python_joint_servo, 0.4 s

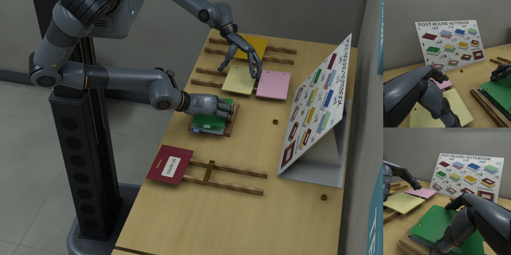R joints -41 2 -36 110 -6 -18 24, 347 -6 50, 20 53 -83, 98 -4 21, 96, tips 19 -14 122, 28 96 126, 6 105 125, -18 102 120. L joints -18 46 -25 117 52 -28 17, 414 174 76, -3 -55 -83, -98 18 -8, 96, tips 16 24 116, 29 -101 125, 6 -107 125, -18 -107 121. Torso joints 850. Base. Camera 552 -1443 1288, -14 73 -67, 98 17 -2
right.servo_j([-0.715, 0.027, -0.634, 1.924, -0.101, -0.312, 0.422])
right.gripper.move(0.096)
right.move_thumb(0.019, -0.014, 0.122)
right.move_index(0.028, 0.096, 0.126)
right.move_middle(0.006, 0.105, 0.125)
right.move_ring(-0.018, 0.102, 0.120)
left.servo_j([-0.318, 0.805, -0.442, 2.042, 0.910, -0.492, 0.298])
left.gripper.move(0.096)
left.move_thumb(0.016, 0.024, 0.116)
left.move_index(0.029, -0.101, 0.125)
left.move_middle(0.006, -0.107, 0.125)
left.move_ring(-0.018, -0.107, 0.121)
torso.move(0.850)
base.move(0.000, 0.000, 0.000)

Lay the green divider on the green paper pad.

right.servo_j([-0.735, 0.033, -0.646, 1.973, -0.112, -0.342, 0.423])
right.move_thumb(0.019, -0.013, 0.122)
right.move_middle(0.006, 0.104, 0.125)
right.move_ring(-0.018, 0.101, 0.120)
left.servo_j([-0.361, 0.847, -0.438, 2.014, 1.032, -0.341, 0.208])
left.move_thumb(0.017, 0.017, 0.119)
left.move_index(0.029, -0.106, 0.123)
left.move_middle(0.006, -0.107, 0.124)
